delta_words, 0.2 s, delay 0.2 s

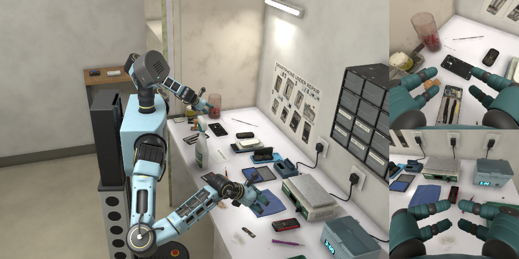R 252 879 1000, 72 59 37, 44 1 -90, 10, tips 19 -13 107, 19 13 106, -19 13 106, -19 -13 106. L 71 916 1811, 49 68 54, 74 1 -67, 53, tips 19 34 117, 19 -34 117, -19 -35 117, -19 34 117. Base. Camera 1087, 0 50 87, 100 0 0

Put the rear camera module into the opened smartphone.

R right 0 open 6t500496502i500502503m500502503r500497503 L right 8 away 5 tipaway 1 cw 11 tipright 2 close 1t500500500i500500500m500500500r500500500 B500500500
